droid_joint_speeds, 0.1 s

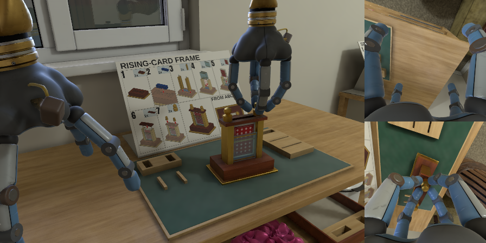R joints 67 55 -100 104 54 -90 -104, 602 -317 928, 0 -1 -100, -82 58 0, 23, tips 0 -21 178, 22 0 179, 0 21 179, -22 0 179. L joints 62 36 -98 111 40 -97 13, 547 143 906, 1 -10 -100, -83 56 -7, 195, tips 0 110 179, 110 0 179, 0 -110 179, -110 0 179. Torso joints 522. Base. Camera 154 155 1127, 81 -47 -35, -52 -85 -5

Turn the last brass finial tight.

[0.01, 0.05, -0.05, -0.01, 0.05, 0.09, -0.46, 0.88, 0.000, 0.000, 0.000, 0.000, 0.000, 0.000, 0.000, 0.000, 0.000, 0.000, 0.000, 0.000, 0.00, 0.00, 0.00, 0.00, 0.00, 0.00, 0.00, 0.00, 0.000, 0.000, 0.000, 0.000, 0.000, 0.000, 0.000, 0.000, 0.000, 0.000, 0.000, 0.000, -0.001, 0.000, 0.000, 0.00]
